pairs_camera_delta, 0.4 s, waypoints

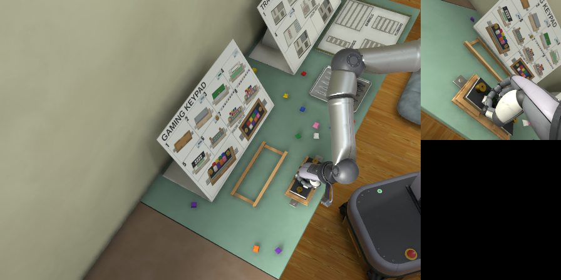R 294 138 1393, 10 52 85, -79 -48 39, 0, tips 14 32 89, 16 45 91, 5 37 53, -8 36 47. Base. Camera 1312, -10 -52 -85

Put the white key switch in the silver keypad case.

position x=+1 y=+1 z=+1 rotation rx=+0.2 ry=+0.3 rz=-0.3 thumb thumb_x=+0 thumb_y=+0 thumb_z=+1 index index_x=+0 index_y=-1 index_z=+0 ring ring_x=+0 ring_y=-1 ring_z=+1 | base forward=+0 left=+0 turn_left=+0.0
